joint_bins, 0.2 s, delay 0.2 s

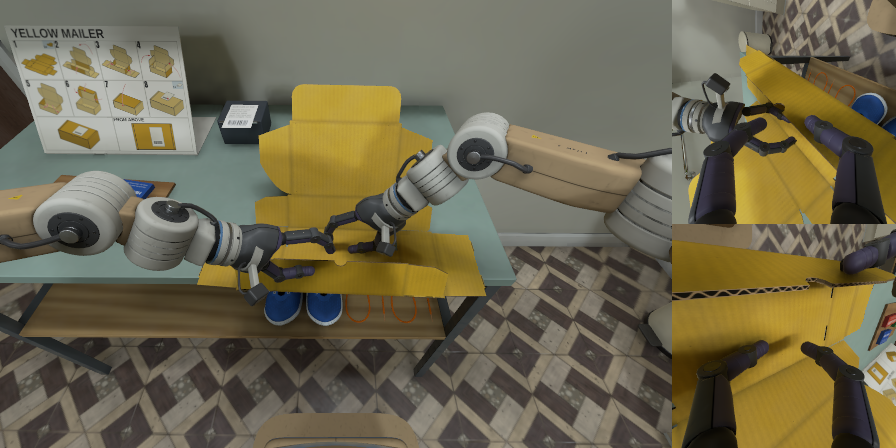R joints 78 18 -85 78 -55 2 63, 457 -13 31, 8 57 -82, 10 81 58, 37, tips 0 -26 145, 0 28 147. L joints 74 42 -89 120 -33 -15 80, 381 32 89, 25 -75 -61, -19 58 -79, 44, tips 0 33 147, 0 -28 147. Torso joints 452. Base. Head 0 50. Camera 101 2 517, 64 0 -77, 0 -100 0

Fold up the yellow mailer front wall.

128 128 128 128 128 128 128 127 128 128 128 128 128 128 98 138 126 144 162 106 98 88 128 125 128 128 128 128 128 128 128 128 128 128
